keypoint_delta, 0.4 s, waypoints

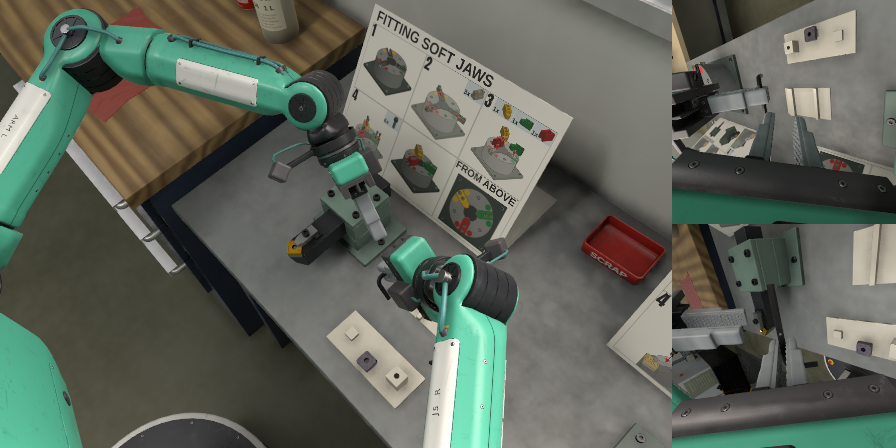R -24 751 386, -48 70 52, 46 71 -53, 6. L -40 732 448, 34 74 -58, -21 66 72, 22. Base. Camera 944, -11 84 53, 99 13 0

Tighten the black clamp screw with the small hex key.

R500500499503504498497495504 L505496487523490500544485517 B500500500
